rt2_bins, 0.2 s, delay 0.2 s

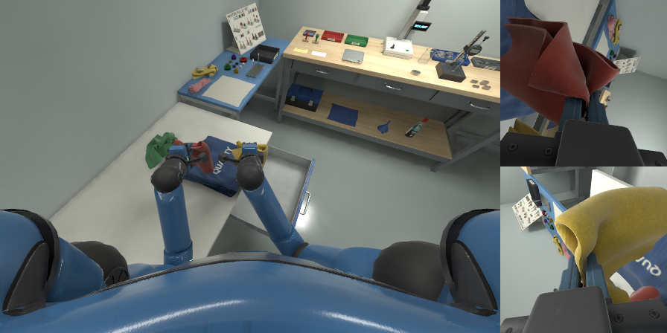R 516 2 1121, 86 1 -51, -51 0 -86, 12. L 518 241 1120, 88 5 -47, 47 3 88, 11. Base. Head 0 57. Camera 100 0 1632, 54 0 -84, 0 -100 0

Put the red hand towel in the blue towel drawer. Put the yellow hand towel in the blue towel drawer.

0 128 128 128 128 128 128 235 128 128 128 128 128 128 237 128 128 113 128 128
